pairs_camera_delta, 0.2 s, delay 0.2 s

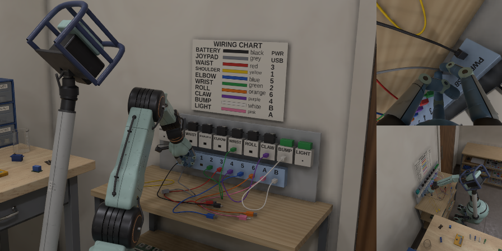R -7 165 1911, 25 74 62, 47 -66 59, 18, tips 0 28 102, 10 3 146, -11 3 146. Base. Camera 652, 1 -98 -22

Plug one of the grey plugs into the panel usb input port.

position x=+7 y=-5 z=+11 rotation rx=+0.1 ry=+0.0 rz=+0.0 grip=+6 thumb thumb_x=+0 thumb_y=+0 thumb_z=+0 index index_x=-1 index_y=+12 index_z=+1 middle middle_x=+2 middle_y=+11 middle_z=+2 | base forward=+0 left=+0 turn_left=+0.0
